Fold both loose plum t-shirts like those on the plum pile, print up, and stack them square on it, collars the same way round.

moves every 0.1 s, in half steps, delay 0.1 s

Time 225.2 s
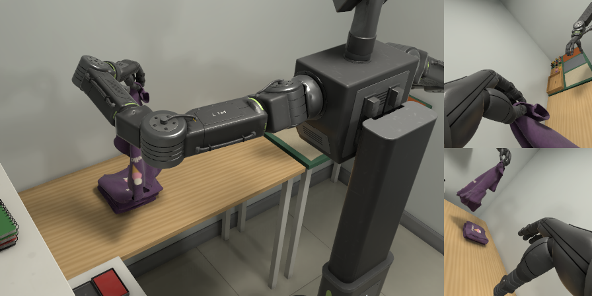C536 R574716609443582498418443497081t513490603i518589604m504590605r489590602l477588585e686677589 L451663537521588542461547421000t513464603i518452605m503452605r489456602l477455591e478644446

hold
hold
hold
hold
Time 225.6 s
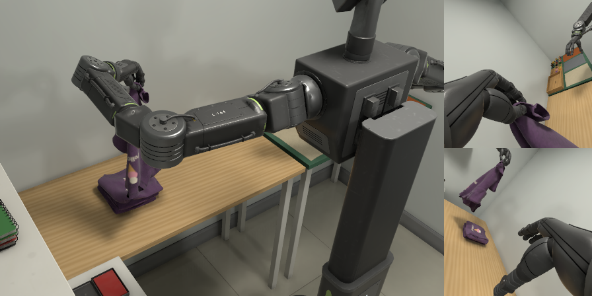C536 R574716609443582498418443497081t513490603i518589604m504590605r489590602l477588585e686677589 L450663537521588542461547421000t513464603i518452605m503452605r489456602l477455591e478644446

R497496504492502497500m500499500r500499500l500499500 L518500514500506500500
R491494509484504494500t499501500i500499500l500499501 L533502526500512500500
R485492514476504492500 L547502542500516500500
R481490516471504492500t500501500i500498500m500498500r500499500l500499501 L555502549498520501500
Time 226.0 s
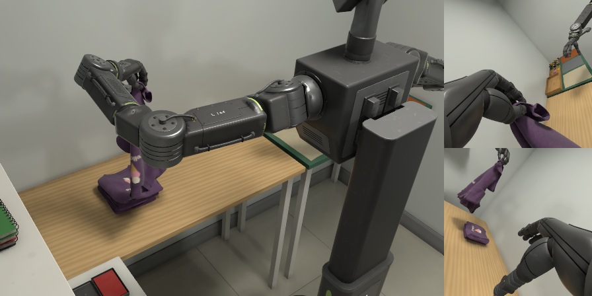C536 R573715610444583495417444501081t513490603i518588604m504589605r489589602l477587586e685676590 L453664539523588541458547422000t513464603i518452605m503452605r489456602l477455591e477644447

R477488518469506491500 L559502553499522503500
R477486518468506489500t500501501i500499501m500498500r500498500 L565504555499524503500
R476486519466508490500 L568504558501524502500
R476486519465508488500t500502501i500498501m500498500r500498500l500499501 L572504561500524500500
